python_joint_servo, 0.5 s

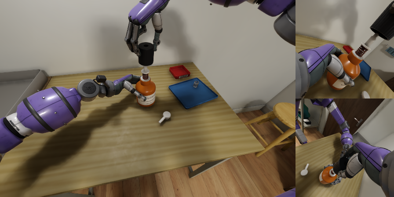R joints 138 39 -88 78 132 -85 -59, 526 -105 249, 1 0 -100, -21 98 0, 43, tips 16 17 125, 24 75 126, 7 75 125, -10 43 56. L joints 93 31 -78 88 115 -23 21, 536 -103 68, -36 -84 -40, -92 40 -1, 79, tips 16 6 125, 21 -87 126, 5 -88 126, -12 -87 122. Torso joints 353. Base. Head -15 48. Camera 183 -20 411, 64 -17 -74, -26 -97 0
right.servo_j([2.402, 0.673, -1.538, 1.357, 2.299, -1.477, -1.029])
right.gripper.move(0.043)
right.move_thumb(0.016, 0.017, 0.125)
right.move_index(0.024, 0.075, 0.126)
right.move_middle(0.007, 0.075, 0.125)
right.move_ring(-0.010, 0.043, 0.056)
left.servo_j([1.617, 0.538, -1.357, 1.539, 2.012, -0.402, 0.371])
left.gripper.move(0.079)
left.move_thumb(0.016, 0.006, 0.125)
left.move_index(0.021, -0.087, 0.126)
left.move_middle(0.005, -0.088, 0.126)
left.move_ring(-0.012, -0.087, 0.122)
torso.move(0.353)
base.move(0.000, 0.000, 0.000)
head.move(-0.261, 0.841)

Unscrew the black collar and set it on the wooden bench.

right.servo_j([2.438, 0.997, -1.533, 1.757, 2.265, -1.377, -0.811])
right.gripper.move(0.029)
right.move_thumb(0.017, 0.036, 0.121)
right.move_index(0.023, 0.065, 0.123)
right.move_middle(0.006, 0.065, 0.122)
left.servo_j([1.617, 0.537, -1.361, 1.533, 2.013, -0.407, 0.374])
left.gripper.move(0.064)
left.move_thumb(0.015, -0.020, 0.128)
left.move_index(0.020, -0.067, 0.125)
left.move_middle(0.004, -0.078, 0.124)
left.move_ring(-0.012, -0.083, 0.122)
